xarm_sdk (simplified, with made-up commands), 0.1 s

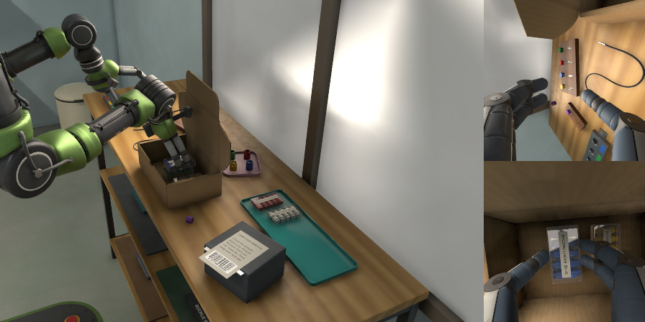R 487 24 47, 33 -4 -94, 0 -100 4, 38, tips 0 -27 145, 12 28 146, -12 27 147. L 454 221 161, 81 0 -59, -59 0 -81, 44, tips 0 32 145, 12 -30 146, -12 -30 146. Base. Camera 117 -989 682, 42 75 -51, 88 -47 3
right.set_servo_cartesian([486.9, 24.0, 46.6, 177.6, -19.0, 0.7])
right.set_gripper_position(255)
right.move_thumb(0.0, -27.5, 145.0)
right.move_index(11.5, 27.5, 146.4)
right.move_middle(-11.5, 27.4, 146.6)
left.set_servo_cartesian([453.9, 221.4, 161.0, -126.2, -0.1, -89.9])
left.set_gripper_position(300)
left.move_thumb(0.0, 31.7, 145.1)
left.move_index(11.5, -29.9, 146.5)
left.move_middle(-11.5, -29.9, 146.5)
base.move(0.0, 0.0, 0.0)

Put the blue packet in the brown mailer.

right.set_servo_cartesian([486.5, 24.2, 43.1, 177.6, -19.1, 0.7])
right.set_gripper_position(154)
right.move_thumb(0.0, -22.1, 144.0)
right.move_index(11.5, 23.1, 145.6)
right.move_middle(-11.5, 22.0, 145.6)
left.set_gripper_position(304)
left.move_thumb(0.0, 31.9, 145.2)
left.move_index(11.5, -30.2, 146.5)
left.move_middle(-11.5, -30.2, 146.5)
